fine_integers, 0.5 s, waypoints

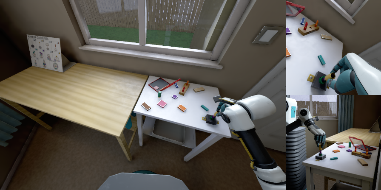R 477 -398 90, 3 -1 -100, 92 -39 3, 5, tips 15 33 124, 16 59 125, 7 45 62, -10 43 56, -22 41 51. Base. Camera 146 -1 564, 69 4 -73, 4 -100 -1
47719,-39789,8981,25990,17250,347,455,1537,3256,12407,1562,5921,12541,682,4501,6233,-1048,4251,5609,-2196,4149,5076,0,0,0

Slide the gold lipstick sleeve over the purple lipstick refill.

47703,-39784,7614,26076,17300,220,0,1776,5010,11786,1869,4201,11916,678,4508,6232,-1068,4273,5583,-2156,4148,5070,-56,69,11
